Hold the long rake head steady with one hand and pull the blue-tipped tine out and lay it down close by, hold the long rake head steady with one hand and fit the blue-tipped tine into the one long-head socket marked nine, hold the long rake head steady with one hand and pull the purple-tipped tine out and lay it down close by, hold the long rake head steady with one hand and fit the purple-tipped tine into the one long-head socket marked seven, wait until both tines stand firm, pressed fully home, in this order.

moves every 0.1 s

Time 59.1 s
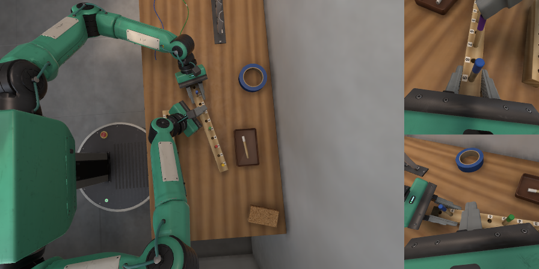C586 R502716288562562548561500421000e483628188 L495738298526564428406500467035e393711367

R499505498
R499498498
R498493497
R496488494500500501540e498488495 L499501499500500500519
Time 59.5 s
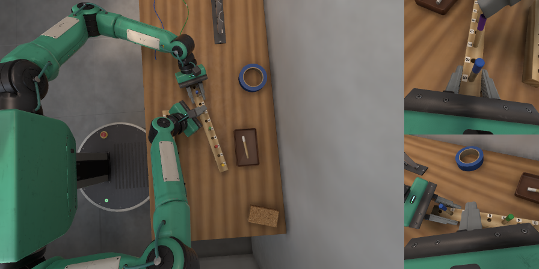C586 R501716287561565547561500421000e482626187 L495738298526564428406500467035e393711368

R490482488500500501540e497482491
R484478483500500500540e497479486
R479476478500500500540e496479484
R479477477500500500528 L499497499
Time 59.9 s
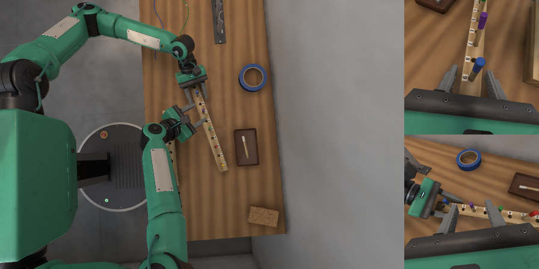C586 R496707281560565547561501421062e481617181 L495739298525564428406500467054e393711367

R483483482 L499494499
R489489489 L500488499500500500516
R495495494 L499479500
L498470500
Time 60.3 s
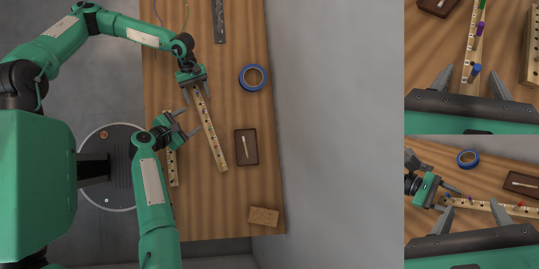C586 R491702276560565547561501421070e480613176 L495734298525564428406500467070e394709369

L497462498
L495458497
L488460497
L479466496
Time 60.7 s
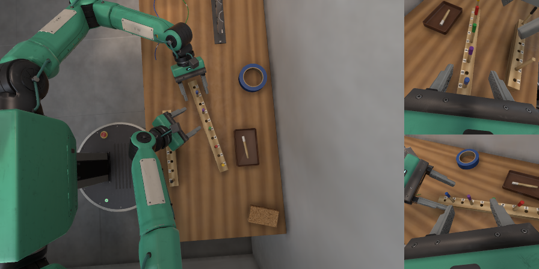C586 R491702275560565547561501421070e480613176 L493717298525564428406500467070e395703373

L471476495
L467487494
L471494495e479491507
R499499499 L480497496
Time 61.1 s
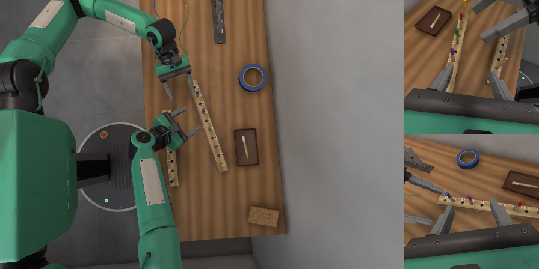C586 R491702276560565547561501421070e480613176 L480710296526564428406500467070e386696378

L490499497
hold
hold
hold
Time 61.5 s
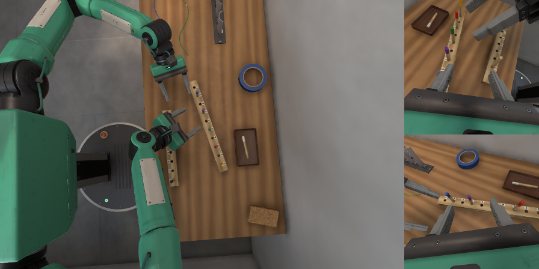C586 R491702276560565547561501421070e480613176 L478710296526564428406500467070e384696378

hold
R498498499
hold
hold
hold
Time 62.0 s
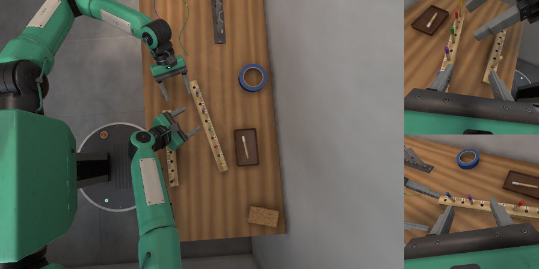C586 R491702276560565547561501421070e480613176 L478710296526564428406500467070e384696378

hold
hold
hold
hold
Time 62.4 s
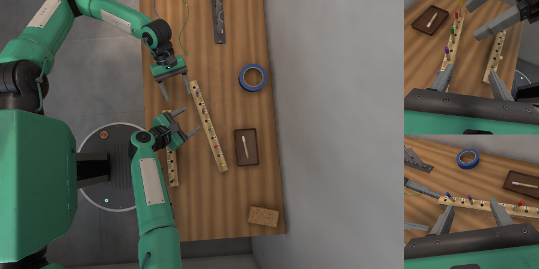C586 R491702276560565547561501421070e480613176 L478710296526564428406500467070e384696378

hold
hold
hold
hold
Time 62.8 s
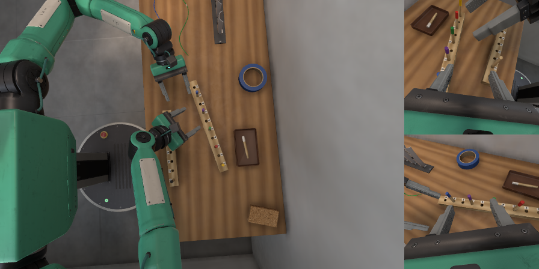C586 R491702276560565547561501421070e480613176 L478710296526564428406500467070e384696378

hold
hold
hold
hold
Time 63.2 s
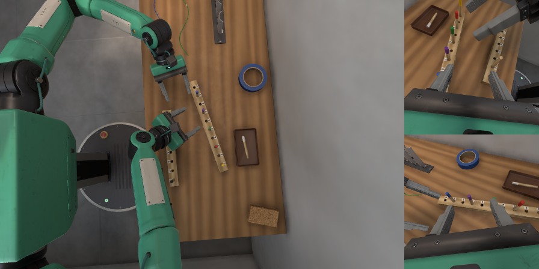C586 R491702276560565547561501421070e480613176 L478710296526564428406500467070e384696378

done
